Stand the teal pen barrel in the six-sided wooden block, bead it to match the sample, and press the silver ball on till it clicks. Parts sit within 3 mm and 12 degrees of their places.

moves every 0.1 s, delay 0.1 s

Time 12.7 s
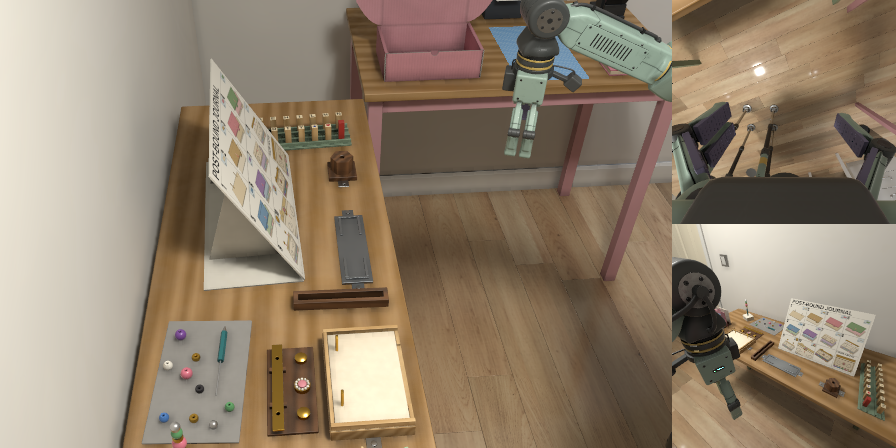C540 R587684530500600500527500596120e667663525

hold
R500497500
R500491500e500491500
R500482500e500482500
R500476500e500477500
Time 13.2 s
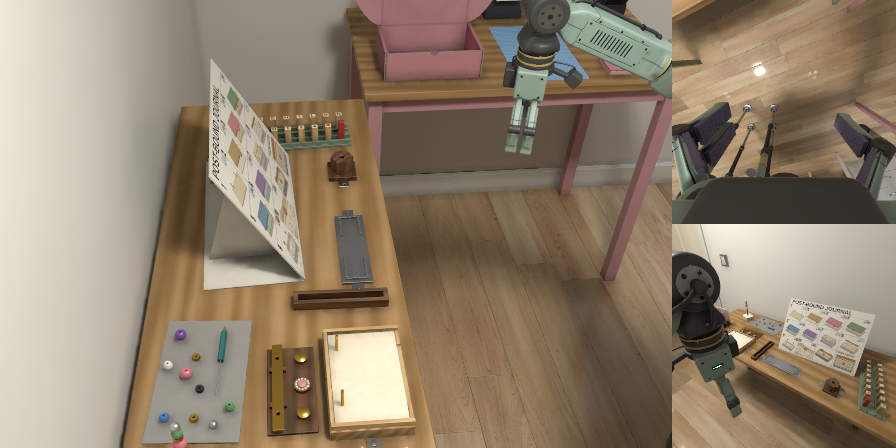C540 R587681530500600500527500596120e667662525

R500475500e499477499
R500477500e499479500
R500479500e500480500
R500483500e501481501
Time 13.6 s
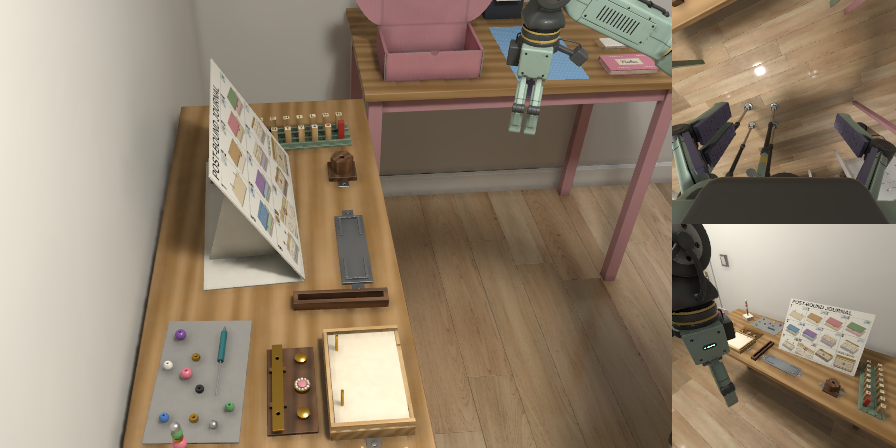C540 R587669530500600500527500596120e667650525

R500491500e502486501
hold
hold
hold
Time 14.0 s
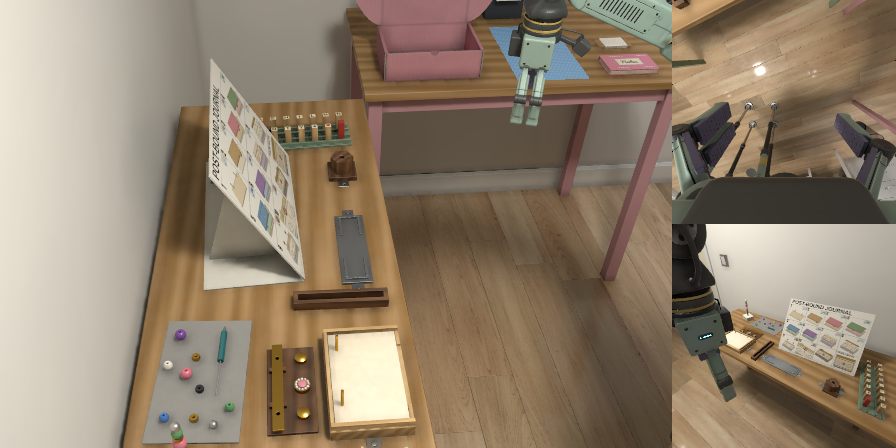C540 R587667530500600500527500596120e667646525

hold
hold
R499500499
R496501498500502500500
R490503496500504500500
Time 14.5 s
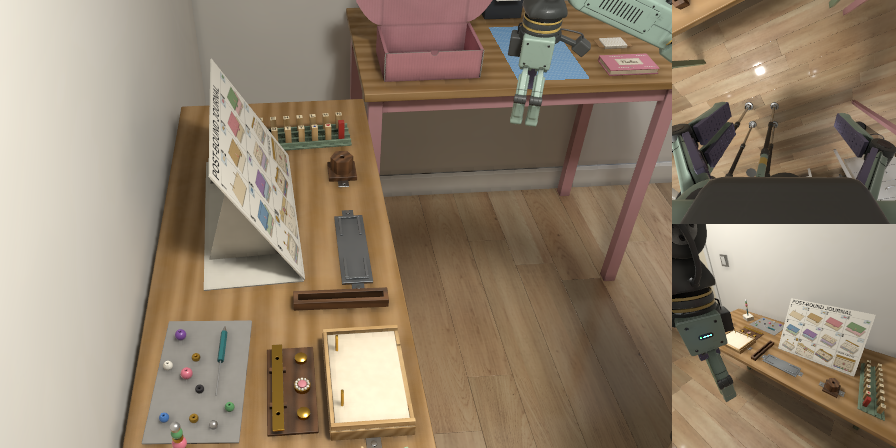C540 R586667530500600500528500596120e667646525

R483505492500507500500e485502503
R476508488500509500500e479504505
R471511484499511500500e474505505
R465513480499514500500e468505504
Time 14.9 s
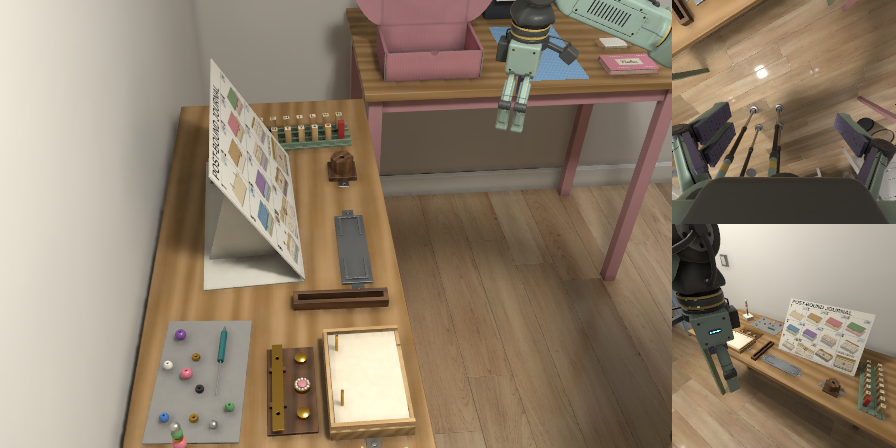C540 R578670526500600500538500592120e658647527

R461514475500516500500e465504502
R458515470500518501500e462504500
R456518463500520501500e458507499
R456519459499520500500e456506496
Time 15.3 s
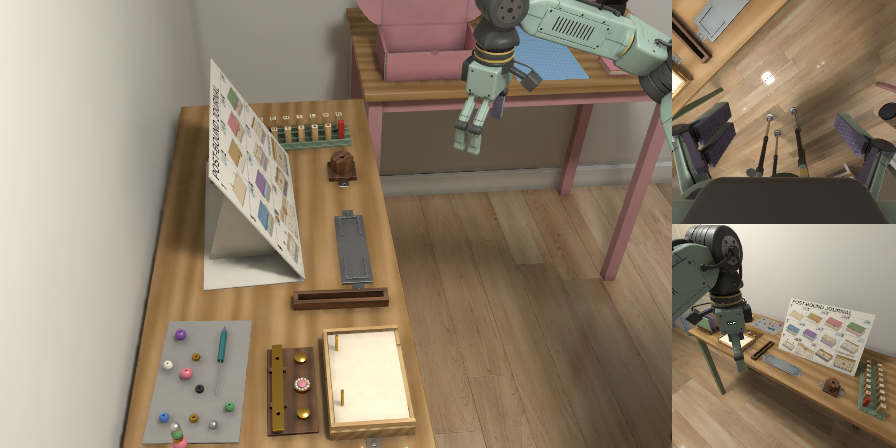C540 R563675516500600499557501582120e646648527

R457520455499520500500e455506493
R457521449500522500500e453506489
R461521447500522500500e454507487
R464521444500522501500e455507484
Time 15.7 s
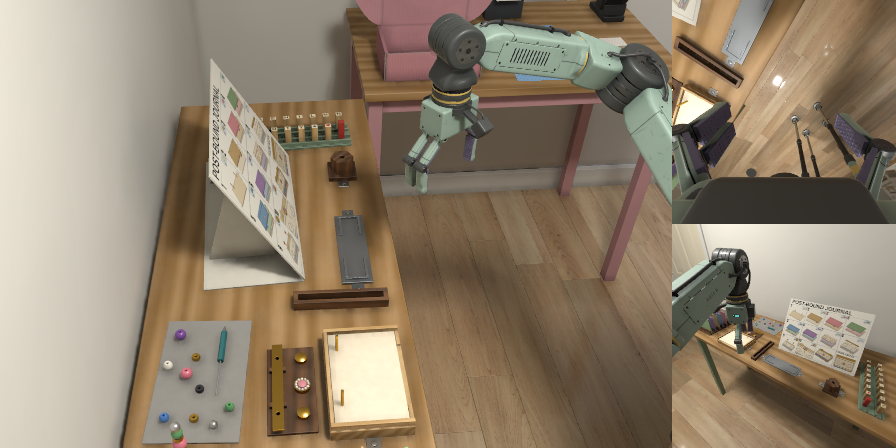C540 R544684497501600499580500560120e626651524

R469521444500521501500e458507482
R473520444500519501500e461506480
R478519445500518500500e464506479
R482518449500517500500e468505479
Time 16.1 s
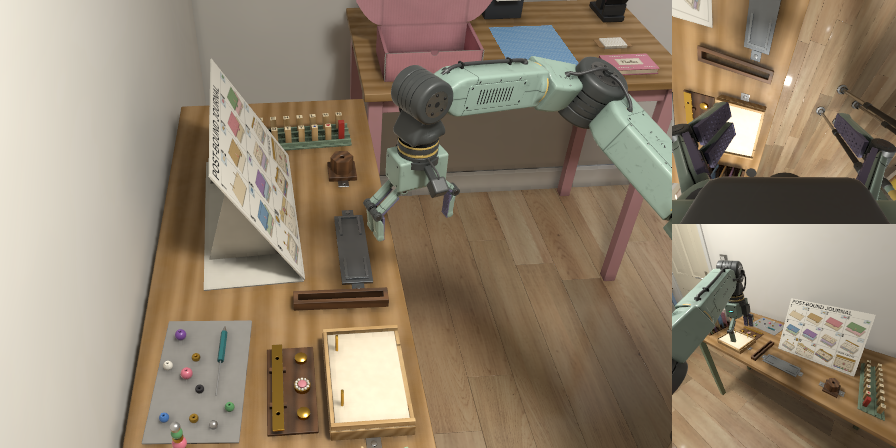C540 R530693473500600499594500533120e607653516

R486516455500515501500e473505481
R490513461500513501500
R494511468500510501500
R495508475500508501500
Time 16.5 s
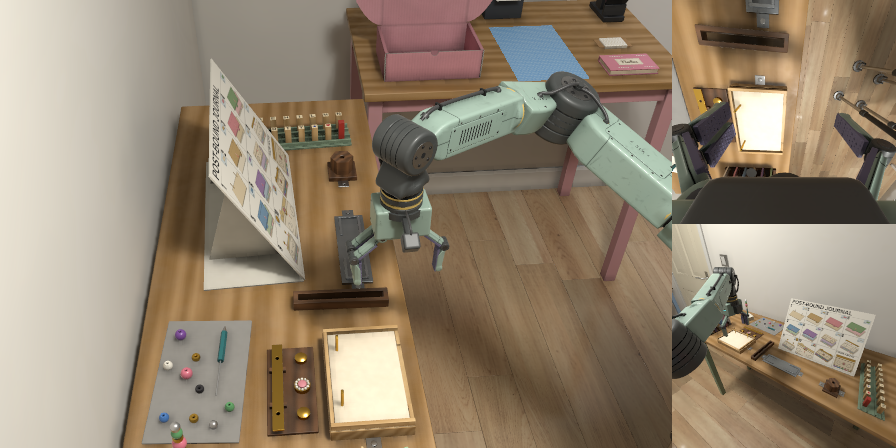C540 R524700453501600500599499511120e594655507

R497506483500505500500
R499503491500503500500
hold
hold
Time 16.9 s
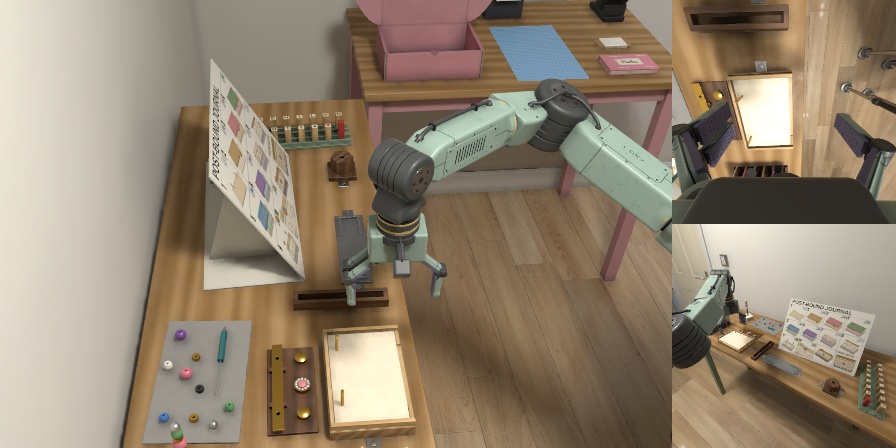C540 R523703445500600501600500501120e590656503

hold
hold
B505502500
B515505500
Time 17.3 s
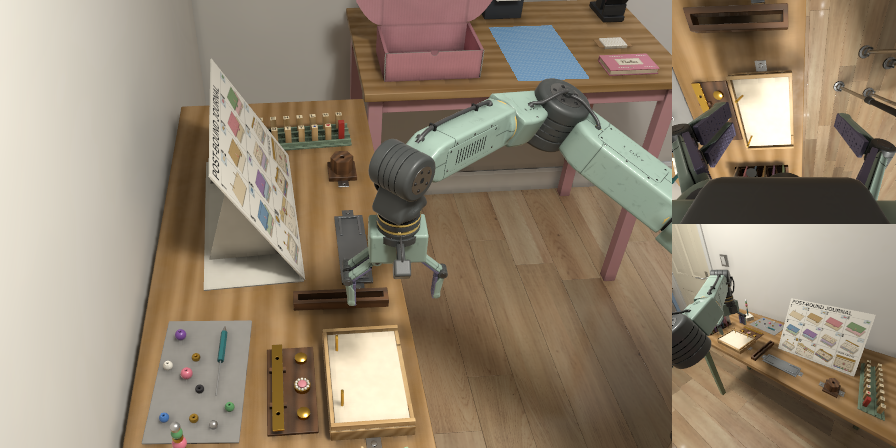C540 R522702445500600500600500502120e589656503

B528509500
B541513500
B551517500
B557519500
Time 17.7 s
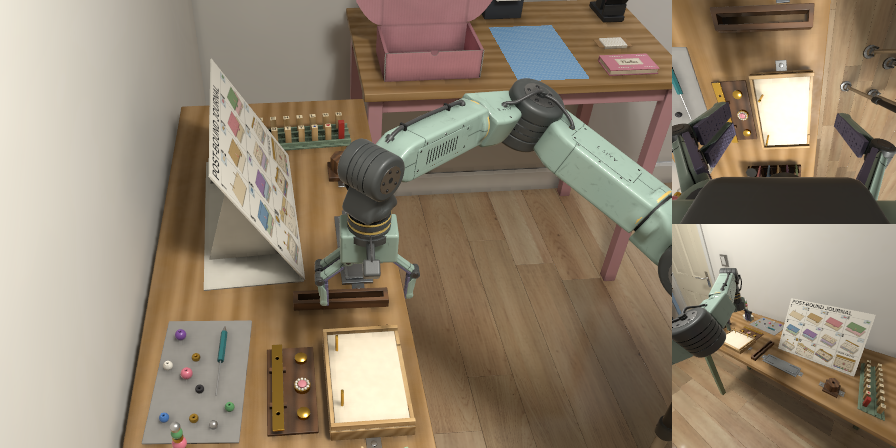C540 R505702445500600500600500502120e573656503

B558520500
B556519500
B551517500
B543514500
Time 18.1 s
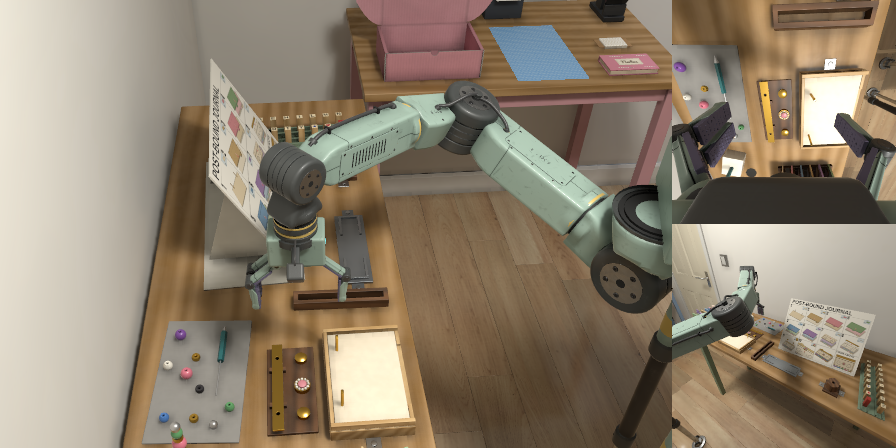C540 R480703443500600500600500502120e547656502

R500500500 B532511499
B518506499
hold
hold
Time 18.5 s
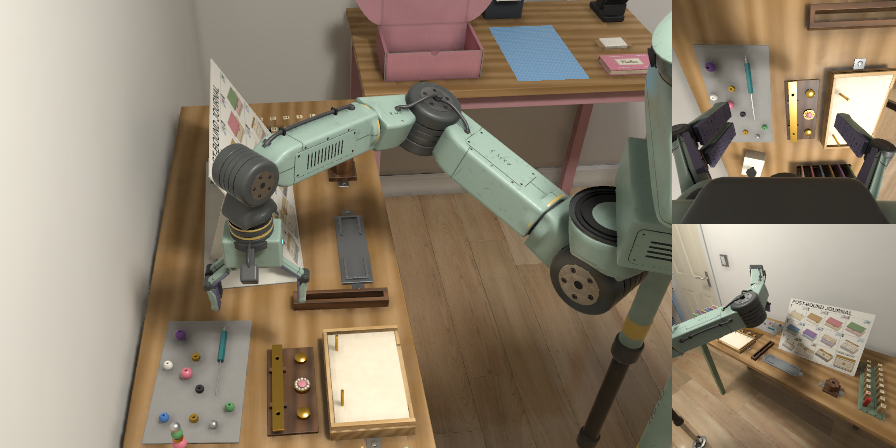C540 R469703443500600500600500501120e538656501

hold
hold
hold
hold
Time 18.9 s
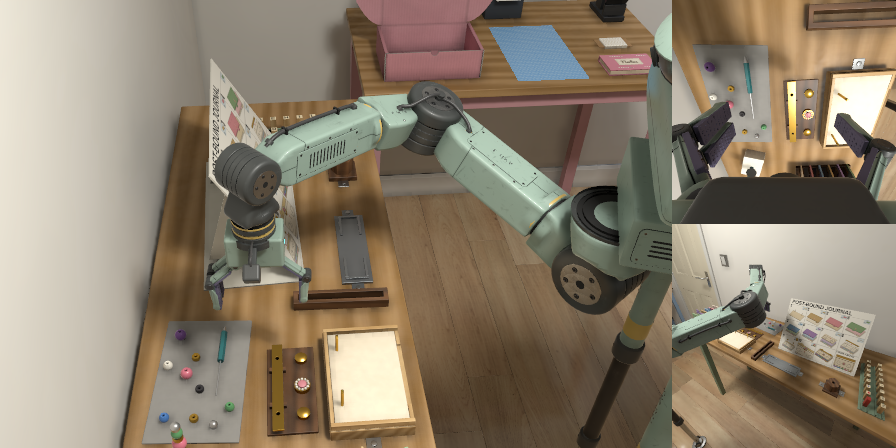C540 R470703443500600500600500501120e538656501

hold
R490507501500500500460
R478515501500500500460
R466524501500500500460
R462529502500500500460
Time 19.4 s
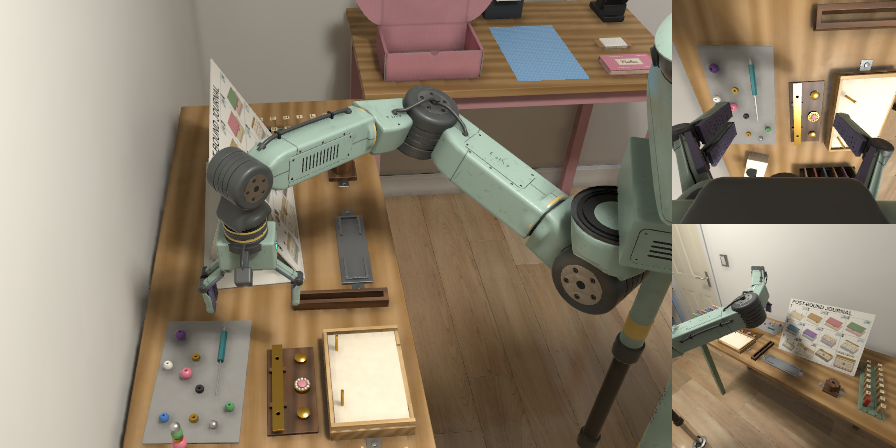C540 R464707444500600500600500502112e533660498

R468532502500500501460e482518485
R477531501500500501460e490514491
R486529501500500501460e494513496
R494525501500500501460
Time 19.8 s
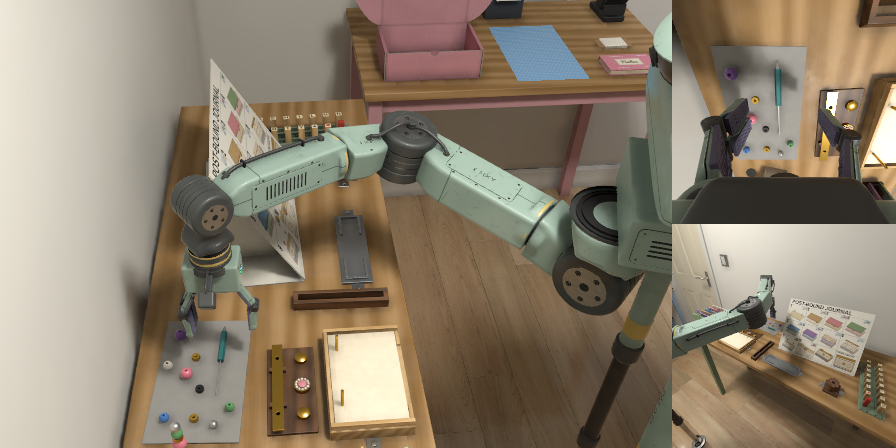C540 R452719444501600500600499502082e528665493

R498515500500500501460
R500505500500500500465
hold
hold
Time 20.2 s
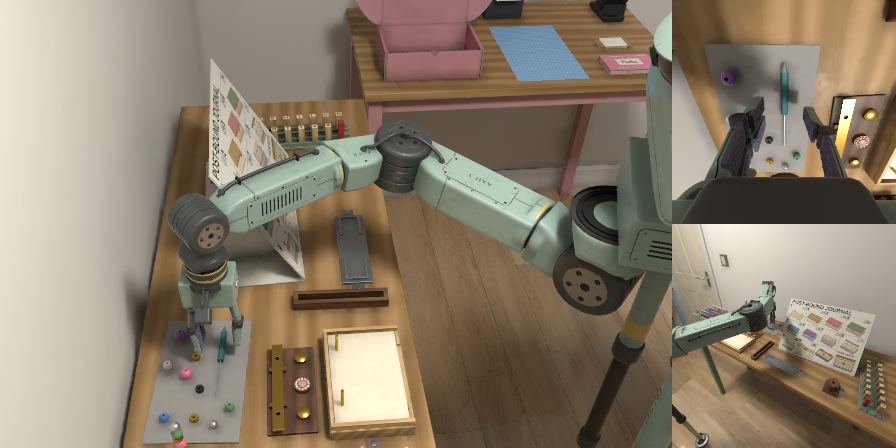C540 R450726445500600500600500502041e527669493

hold
hold
R500507500
R500515500
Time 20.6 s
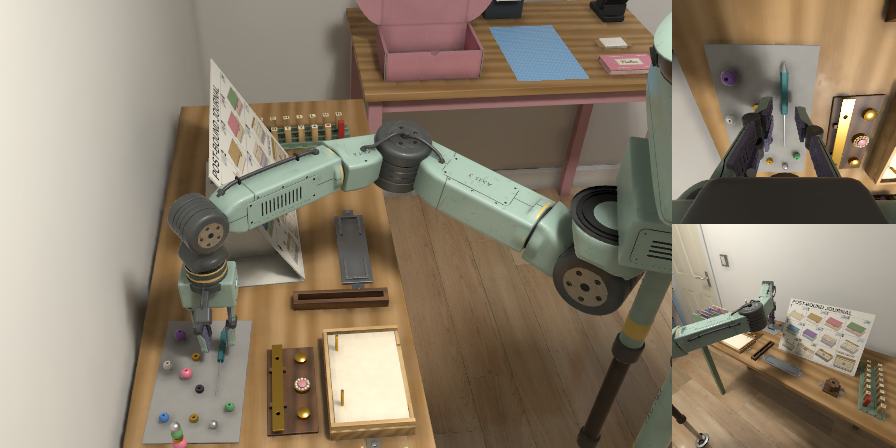C540 R450726445500600500600500502028e527670493

R500518500
R500515500
R500510500
R500506500
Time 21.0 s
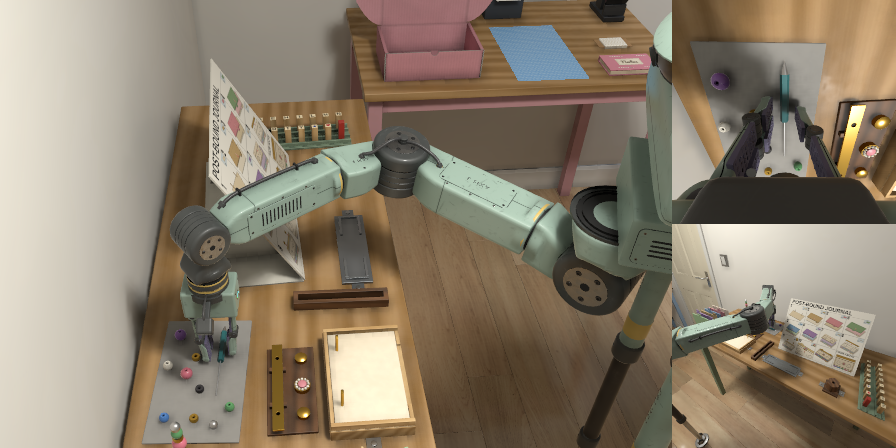C540 R451732445500600500600500502028e526673493

R500503500
hold
hold
R500500500500500501481
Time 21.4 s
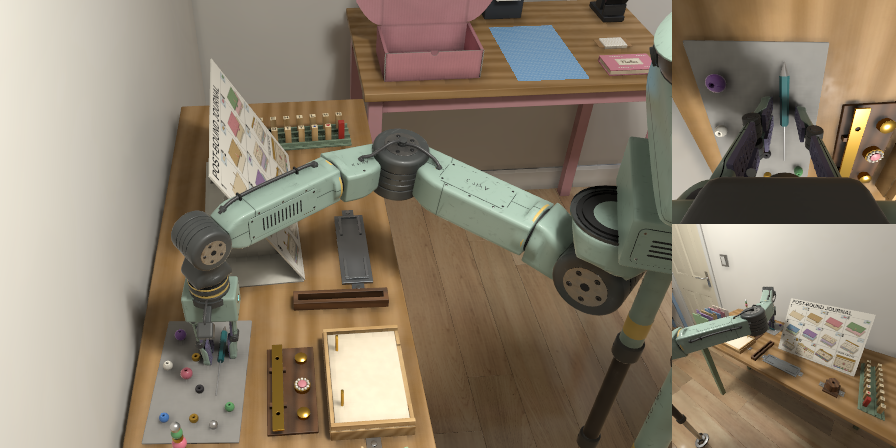C540 R451734445500600500600500502028e526674494

hold
hold
hold
hold
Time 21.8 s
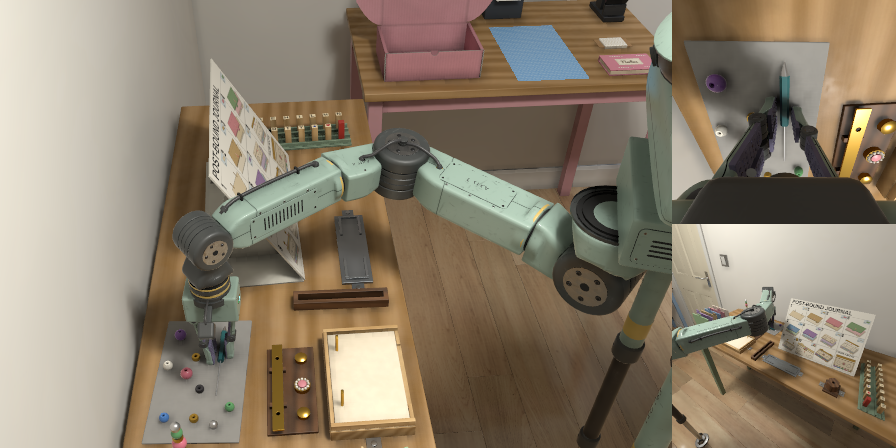C540 R451734445499600500600501501011e527674494

hold
R500500500500500500497
hold
hold
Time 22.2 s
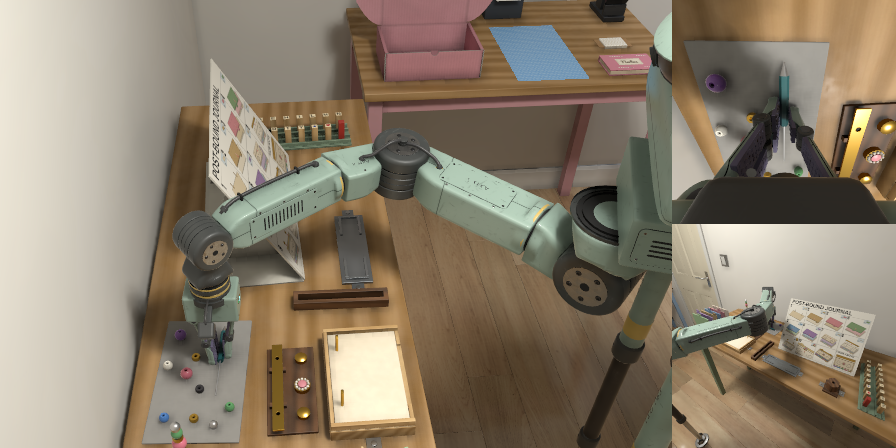C540 R451734445499600500600501501011e526674494

R500487500e500491498
R502474502e503484500
R512466510e511481510
R525465521e522481523
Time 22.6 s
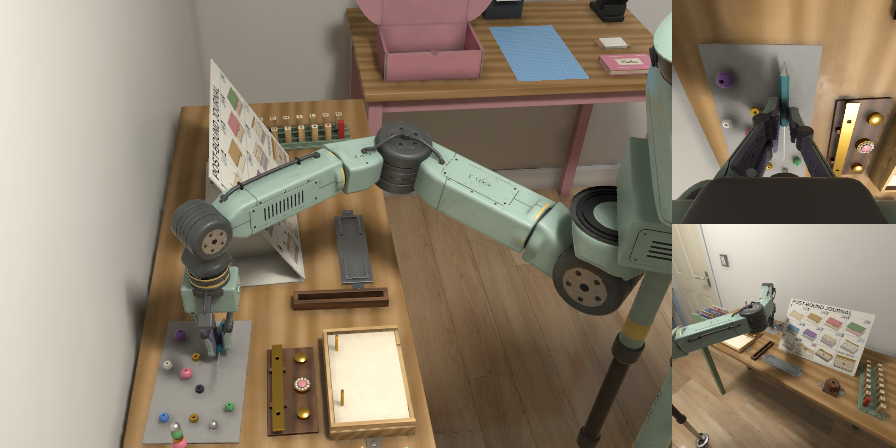C540 R453725446499600500600501502011e529668496

R536470531500503499500e533483533
R542475536500505499500e539485536
R546478540500508499500e545486537
R545479541499511499500e547489534
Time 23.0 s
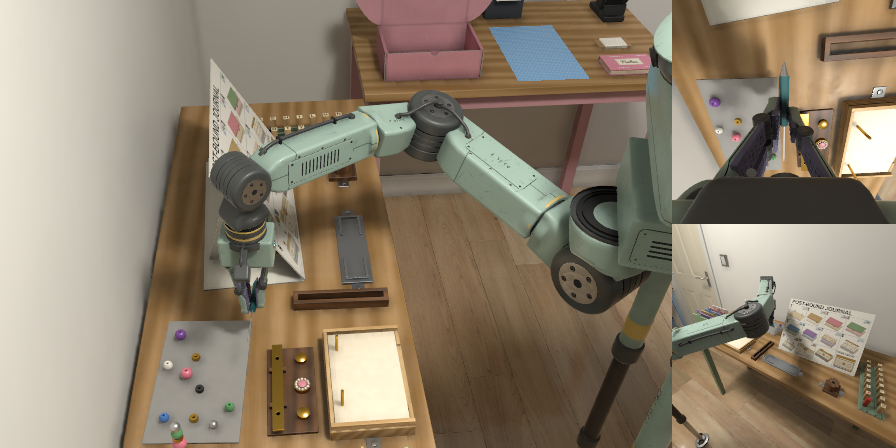C540 R467714459499600500600501497011e540663507

R543481542495513500500e553494534
R543481544491513501500
R542482546484514502500
R538484546479514504500
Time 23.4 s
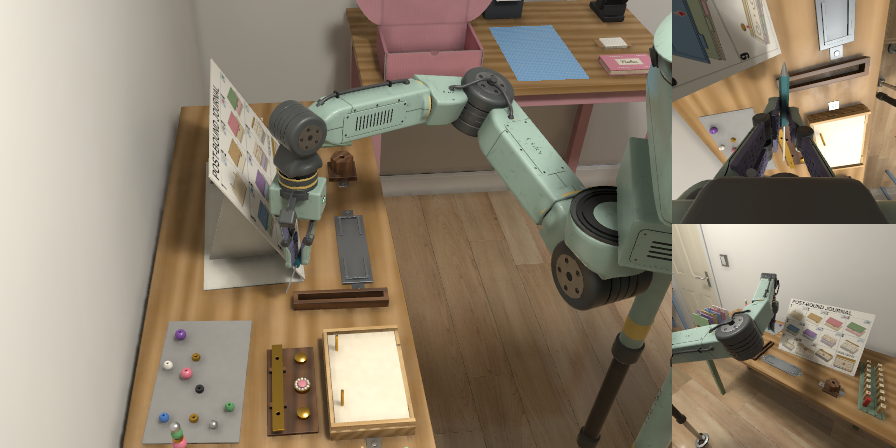C540 R488705479495599487597501475011e571662525

R534487549477514506500e570534525
R531489551476514508500e567537517
R528491555476515510500e562542510
R524493557477515511500e553544504
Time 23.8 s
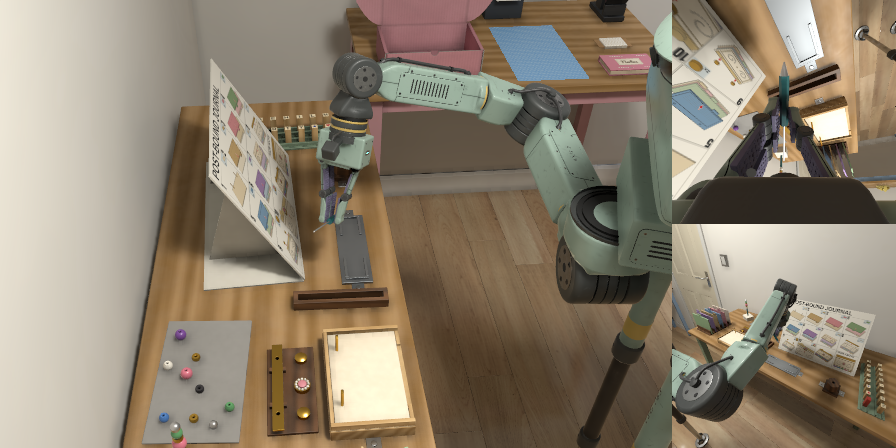C540 R500700498480590460591501458011e593674532

R519496559478515512500e542542499
R515499559479514513500e534541495
R511502560481514514500e524542493
R507503561482514515500e514536493
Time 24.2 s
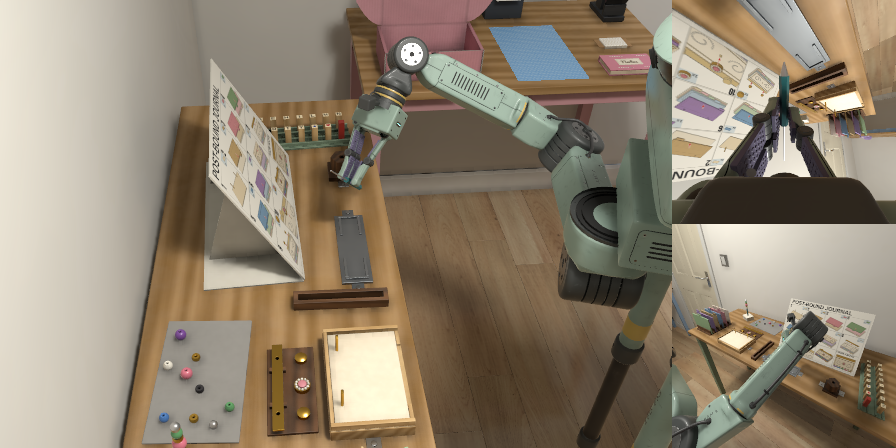C540 R509698527451564441577501437011e615697531

R503507563482514516500e506534493
R501508563483514517500
R499509559486512516500
R497509555488511515500
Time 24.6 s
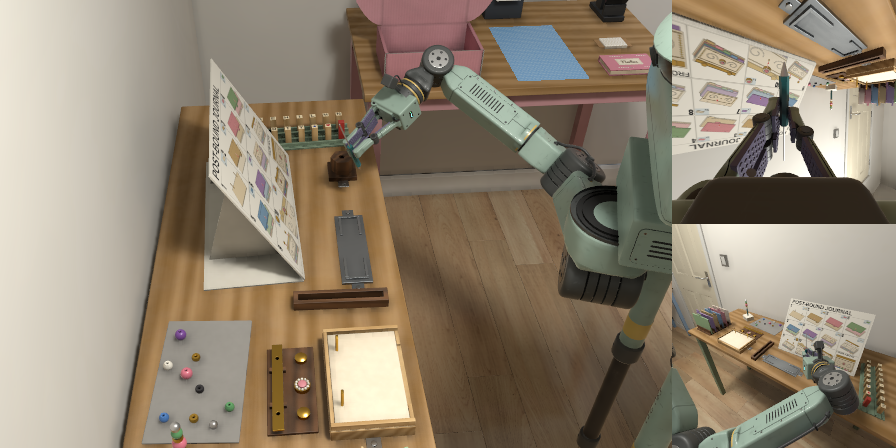C540 R510701553427533440563500423011e615710529

R495509552489508515500
R494509550489505515500
R494508543491503512500
R495506534493501510500
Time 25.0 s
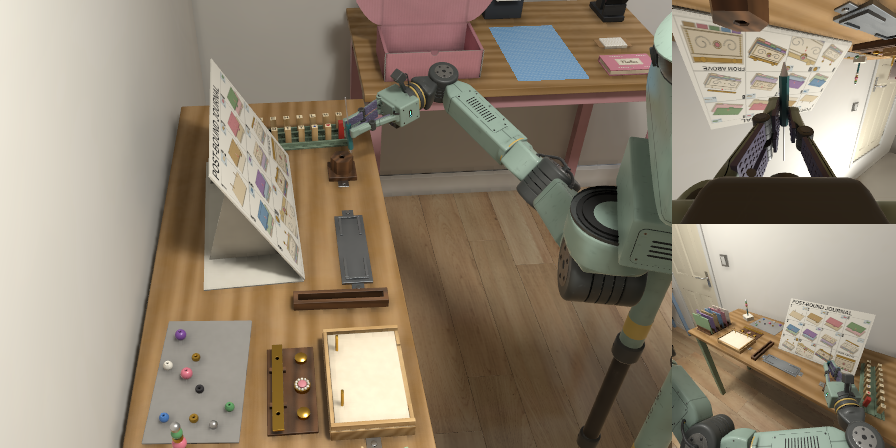C540 R509706575418507444557499418011e601711529

R496506521496500507500
R497508508
R497507502
hold
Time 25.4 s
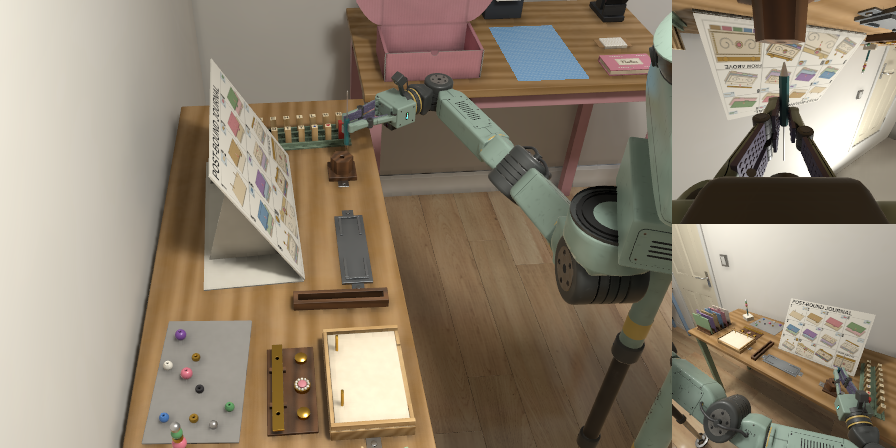C540 R509709581417499444556500417011e590707530

hold
hold
hold
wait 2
R496506498
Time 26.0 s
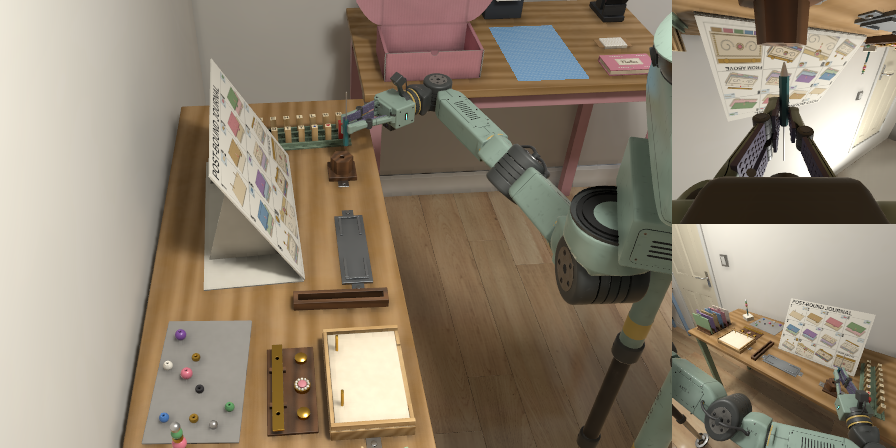C540 R508709581418500443557500418011e589706530

R493511497
R494513497
R497511499
R499511500
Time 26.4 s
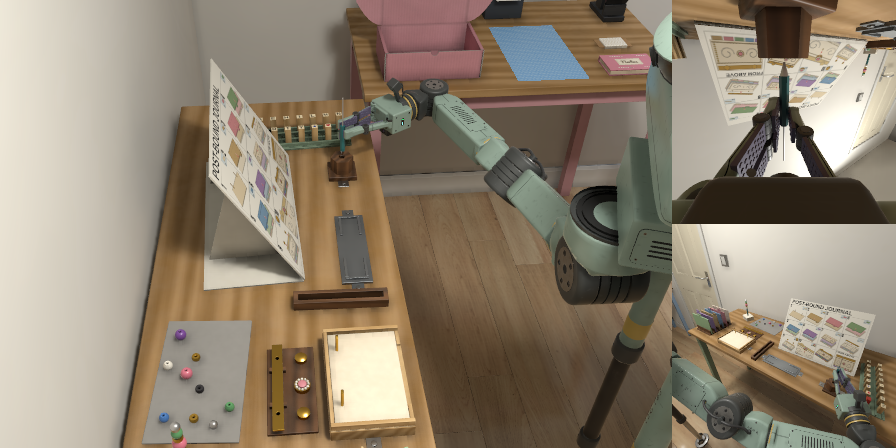C540 R506712580418500443557500418011e588708530

R500511499
R500511500500501500500
R500511500
R500512500
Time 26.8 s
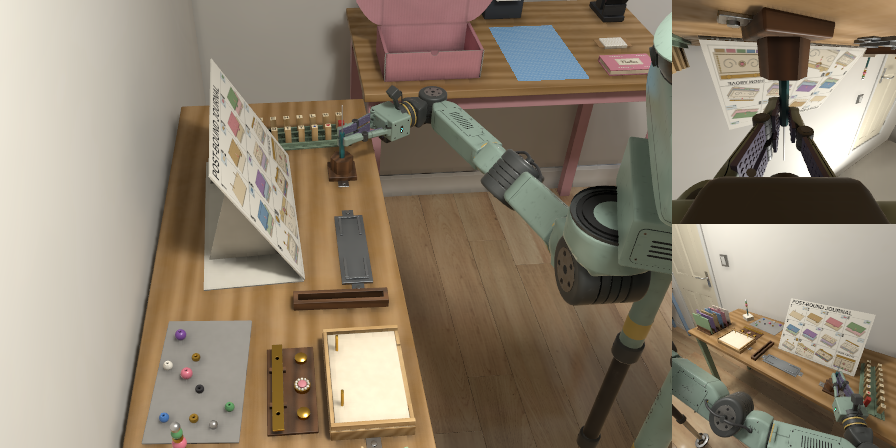C540 R506717580417500444556500417011e587709529

R500511499
R500507499
hold
hold
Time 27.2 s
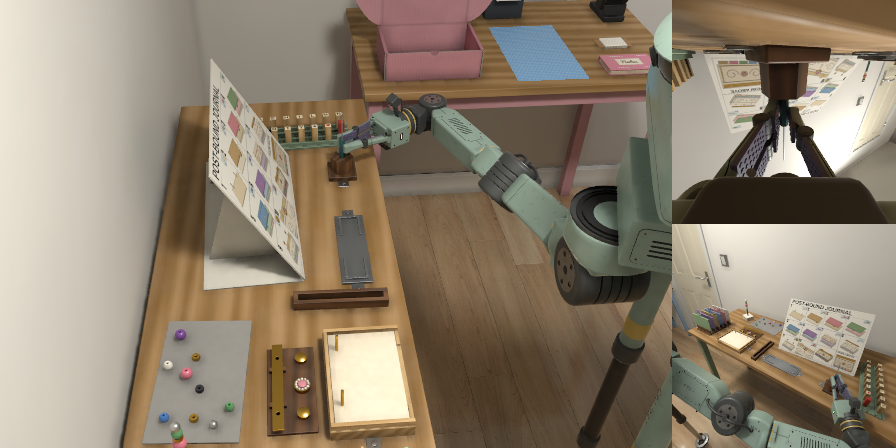C540 R506721580417500444556500417011e586709529

R500501500500499500517
hold
hold
hold
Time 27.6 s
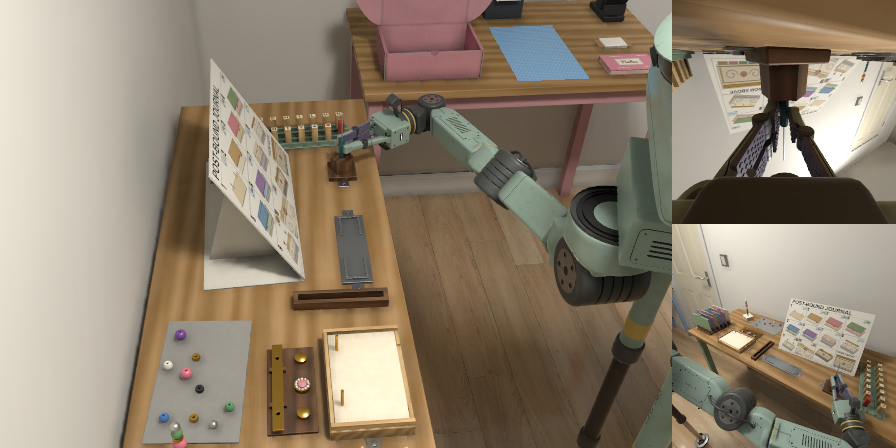C540 R506721580417500444556501417014e583707529

hold
hold
R500497500500500499500
R500487500503500494500
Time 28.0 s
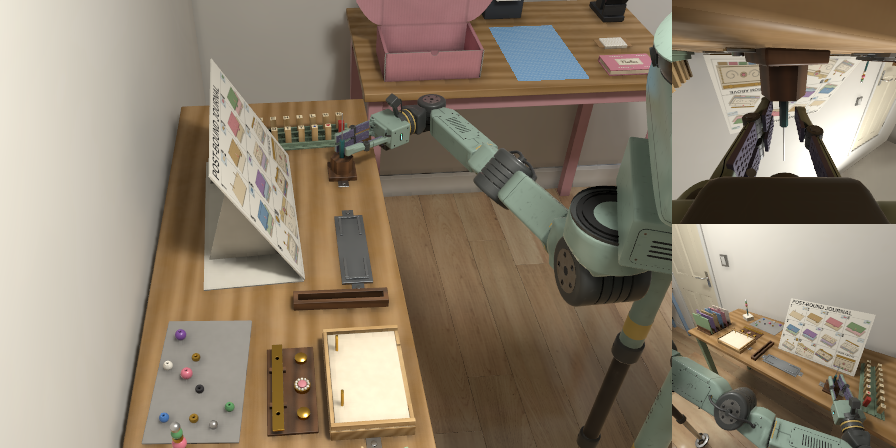C540 R506721580417500444556500417028e584708529

R500475500508500488500e530492506
R501464500513500481500
R501459500517500476500
R501457501520500473500
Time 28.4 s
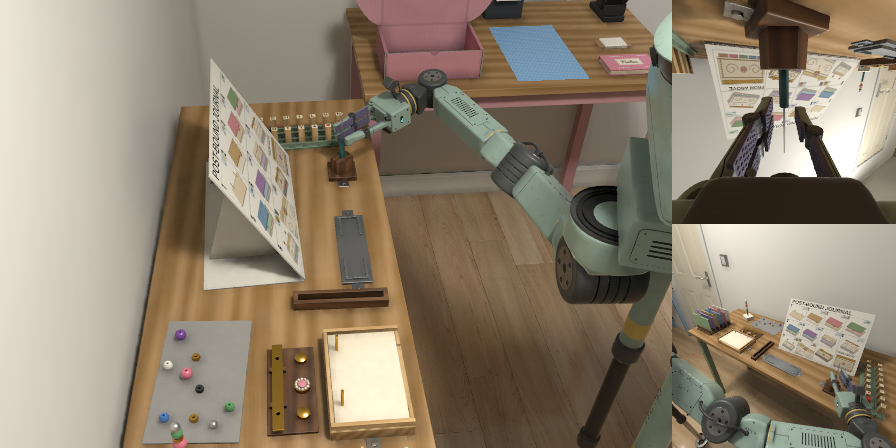C540 R506712580419520445557500417028e593703531

R501461501520501472500
R500463499519501472500
R499466495519499473500
R496473479516495480500e494458494
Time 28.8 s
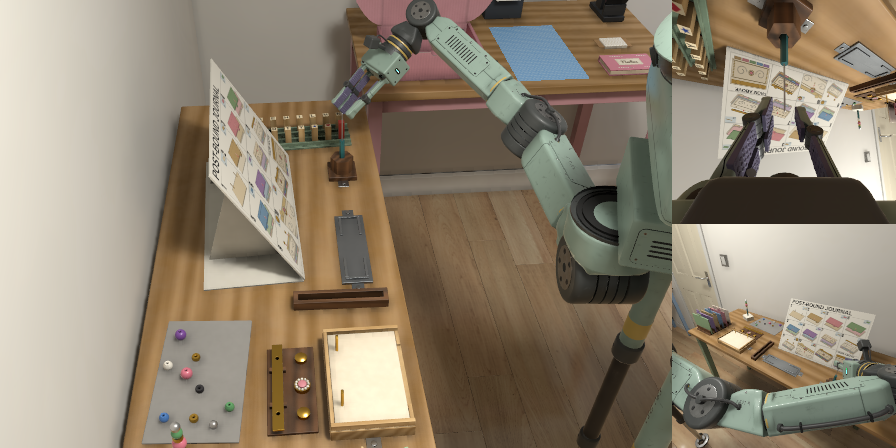C540 R506694580437565458556500417028e593679533

R492481460513491487500
R492491445510488493500
R492494436508486497500e520499502
R493495433506486498500e518498500
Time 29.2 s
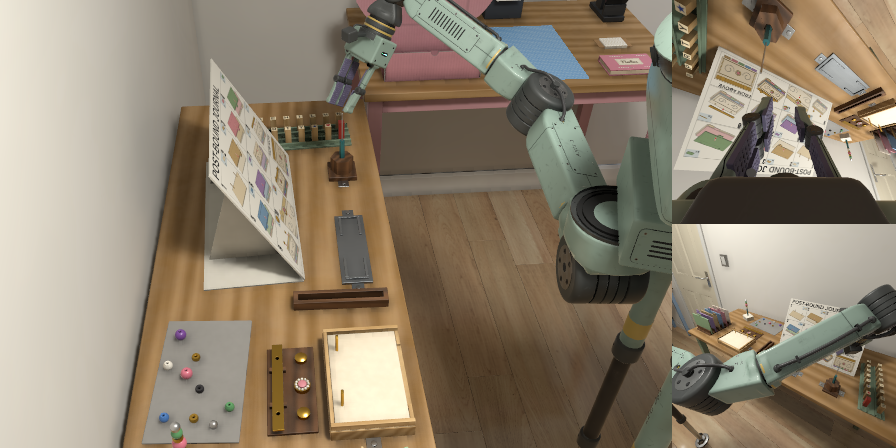C540 R504686565458585468565504424028e595668531

R494495431505486498500e512495499
R494495432505485498500e504495499
R492496432506485498500e495495499
R489498434506485498500e488493498
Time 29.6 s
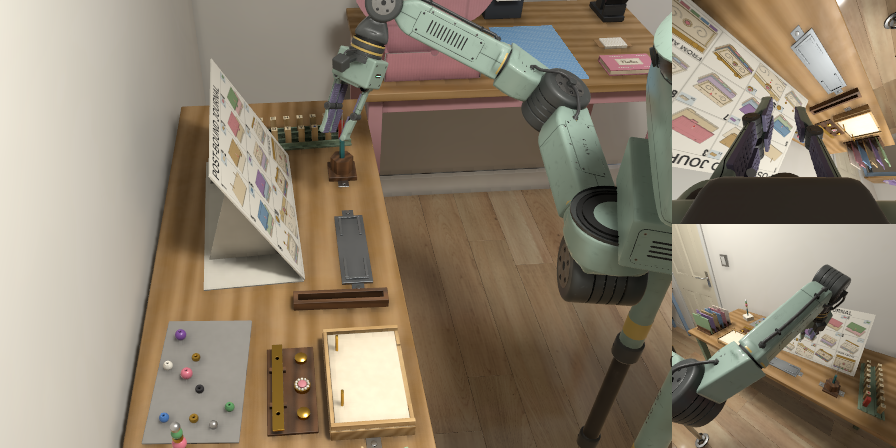C540 R500684533469590470581509442028e599665531

R486500434505485498500e481491497
R481502435505485498500e473489495
R476506436506484498500e464490493
R471510440506485498500e456491490
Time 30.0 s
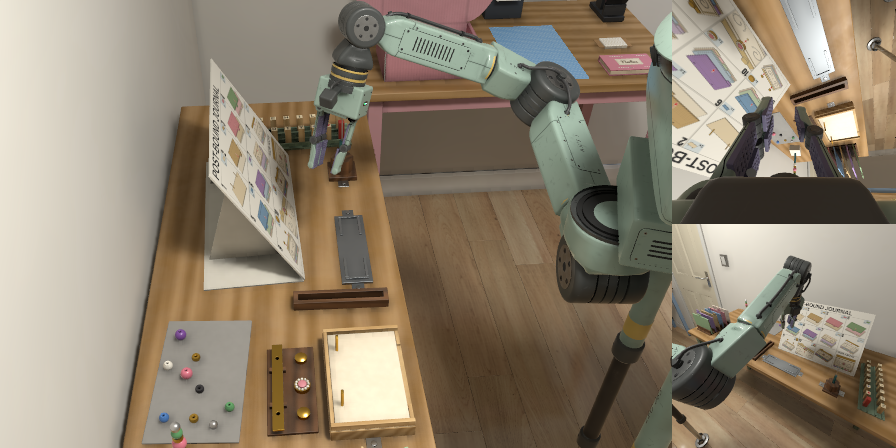C540 R495684508477594473591510459028e592661530

R468512445506486498500e452493487
R463516447506485498500e445494482
R459518451507485498500e443496477
R456521455506487499500e443500473
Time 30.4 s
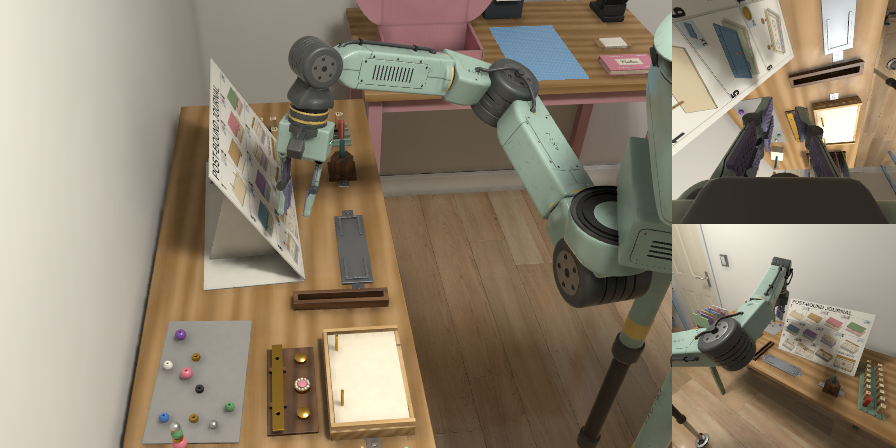C540 R479690481488597479598509484028e565657521

R454522457506487499500e443503468
R452523461506487499500e444506463
R451524462506487499500e446506457
R451525462506488499500
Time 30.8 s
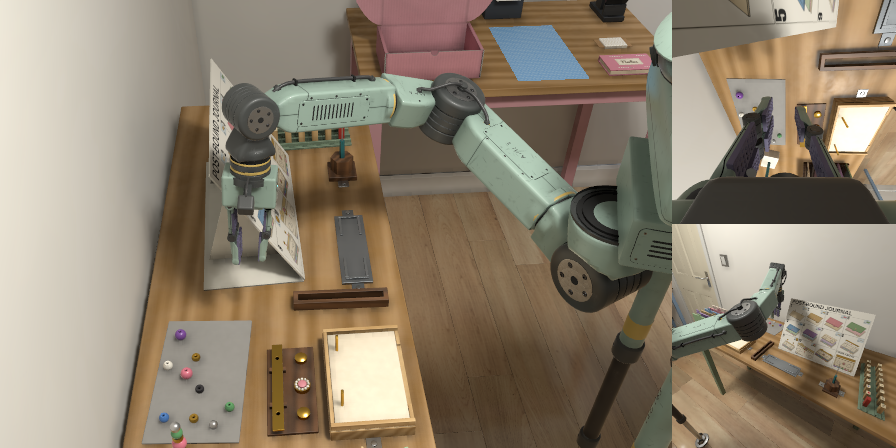C540 R461699465493599486600507502028e546658510

R452525463506488499500
R451526462507487499500
R454527463507487499500
R466528470505490500500
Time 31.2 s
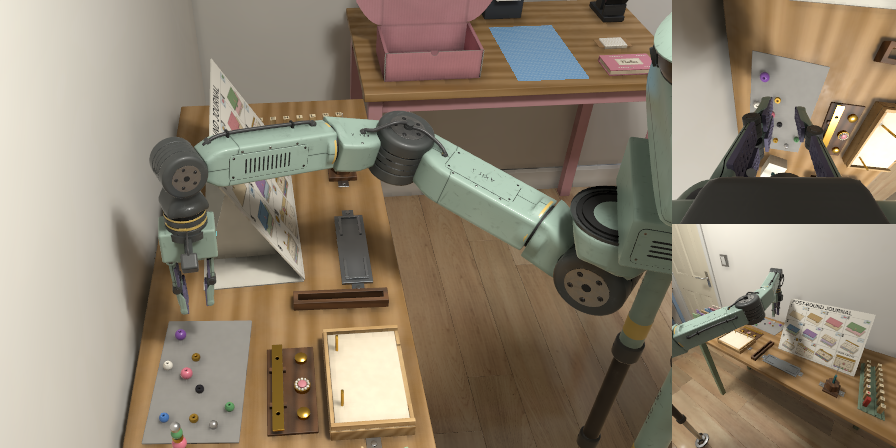C540 R438711447499600495597502524028e519665478

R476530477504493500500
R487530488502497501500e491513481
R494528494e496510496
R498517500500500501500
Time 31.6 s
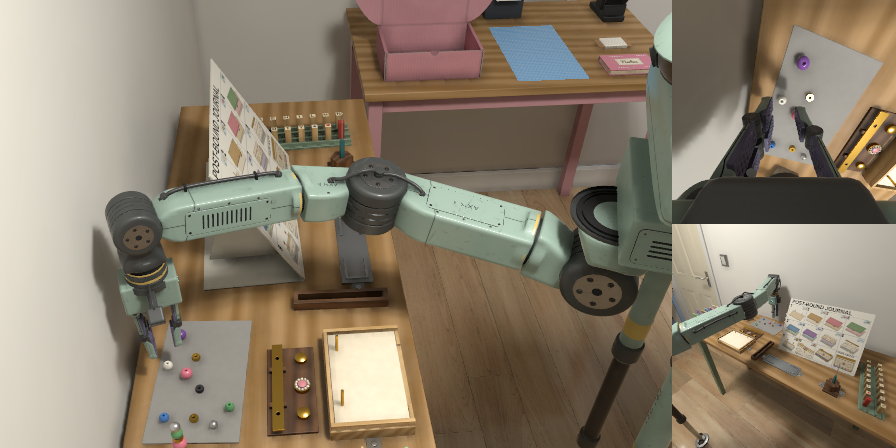C540 R429723438500600500595499533028e514671467

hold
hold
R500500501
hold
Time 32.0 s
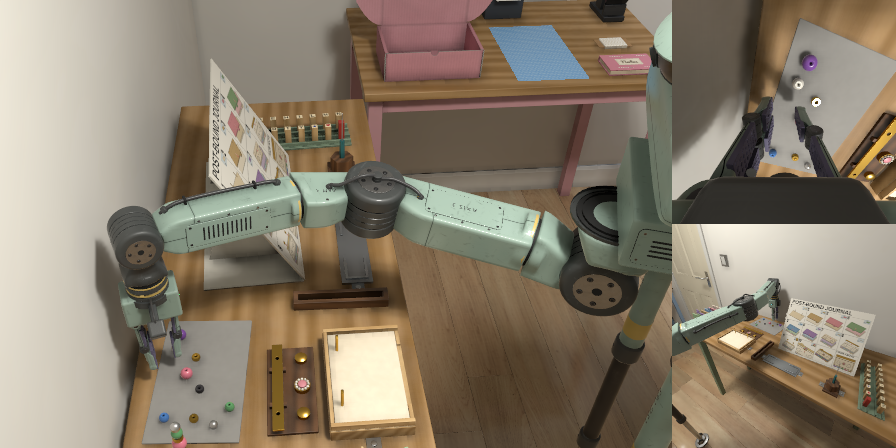C540 R429726438500600500594500533028e514671467

hold
hold
R502500509500498500500
R504500517500495500500
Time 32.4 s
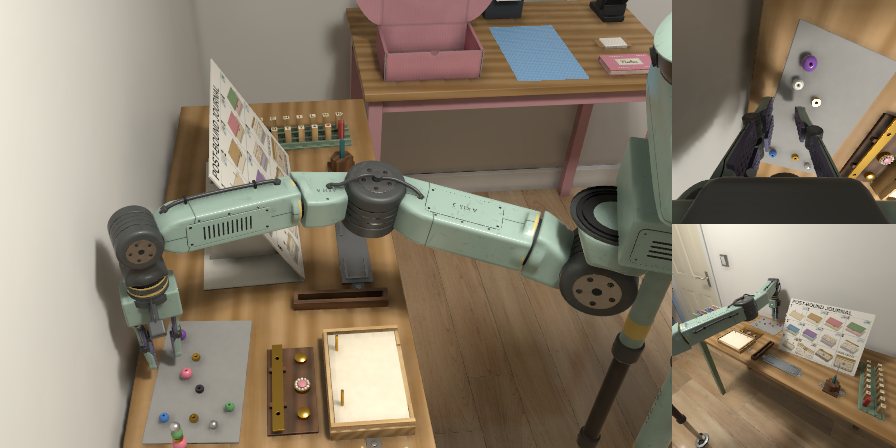C540 R429726438500600500594500533028e514672467

R504500522500494500500
R504501519500494500500
R503501512
R501500504
